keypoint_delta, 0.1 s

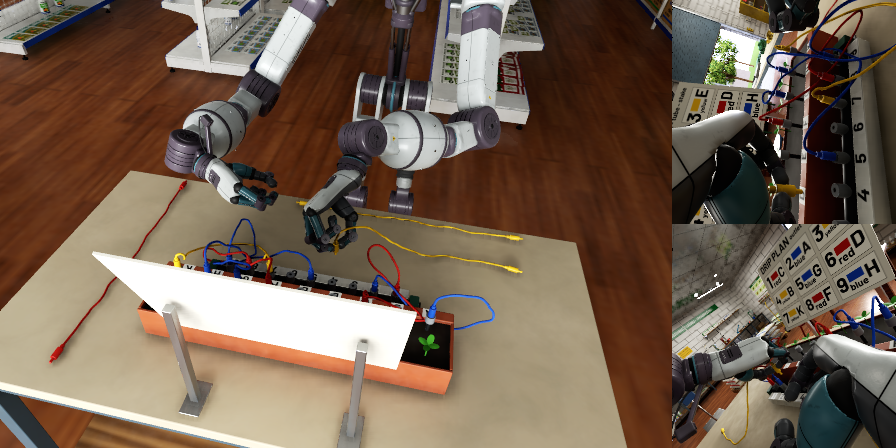R -111 690 888, 95 30 11, 12 -1 -99, 12, tips 24 35 133, 26 81 135, 9 54 93. L 27 717 722, 26 76 -60, 86 11 50, 1, tips 23 -39 133, 28 -65 136, 9 -56 79. Base. Camera 861, 3 66 75, 100 -4 0

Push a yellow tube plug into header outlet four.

R461504491492519499492519508t500500500i500500500m500500500 L494530482498500499506500503t503483493i502516490m500500500 B500500500
